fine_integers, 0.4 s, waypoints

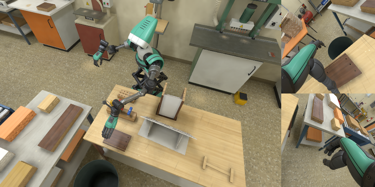R 537 -82 225, 4 0 -100, 95 31 3, 16, tips 15 31 125, 24 62 126, 6 62 125, -10 40 66, -21 39 59. L 660 592 192, 0 0 -100, -81 -58 0, 96, tips 15 37 106, 22 -129 107, 4 -130 108, -13 -131 105, -31 -125 83. Base. Camera 684 1072 1209, -29 -53 -80, -89 45 3
53727,-8225,22534,18227,25210,315,1563,1493,3137,12453,2372,6195,12563,644,6206,12500,-981,3992,6581,-2127,3912,5945,65994,59154,19186,27886,-14369,28,9600,1470,3662,10644,2155,-12946,10676,363,-13001,10806,-1261,-13057,10493,-3081,-12529,8303,0,0,0

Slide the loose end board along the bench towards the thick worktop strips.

53729,-8248,22524,18228,25211,311,1563,1492,3083,12437,2374,6188,12564,637,6235,12489,-986,3982,6577,-2138,3947,5978,65123,64310,10032,28549,-12829,137,9600,1444,3615,10613,2133,-12871,10752,357,-13002,10801,-1257,-13071,10483,-3077,-12554,8298,5,-6,-5
